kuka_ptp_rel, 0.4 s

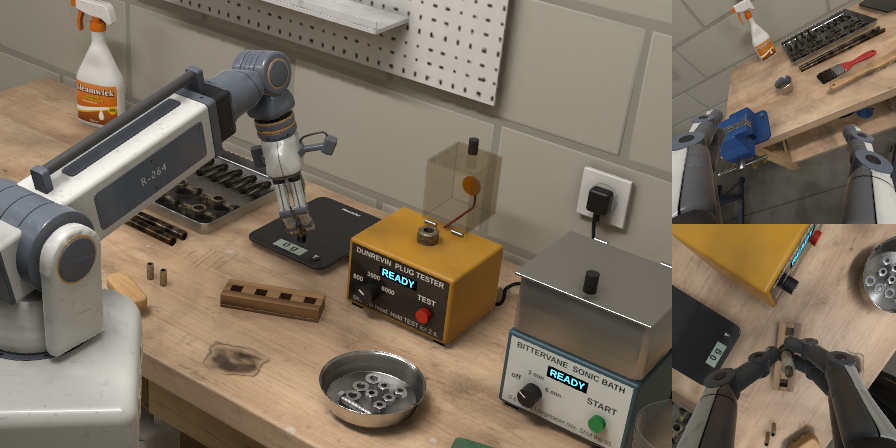R joints 44 102 20 -13 -93 144, 348 -536 159, -5 -27 -96, -98 17 0, 6, tips 0 -13 145, 12 8 147, -12 13 146. L joints 28 96 50 55 -80 -13, 607 247 224, 59 -60 -54, -80 -45 -39, 126, tips 0 75 145, 12 -74 147, -12 -74 147. Torso joints 674. Camera -1152 -345 969, 87 -14 -47, -13 -99 6

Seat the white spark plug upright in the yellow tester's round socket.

R: PTP_REL {A1 6.80, A2 5.04, A3 41.0, A4 4.80, A5 -1.34, A6 -22.98}
R: GRIP(0.0)
R: SET_index({index_x 0.0, index_y -0.1, index_z -0.9})
R: SET_middle({middle_x 0.0, middle_y -1.1, middle_z -0.1})
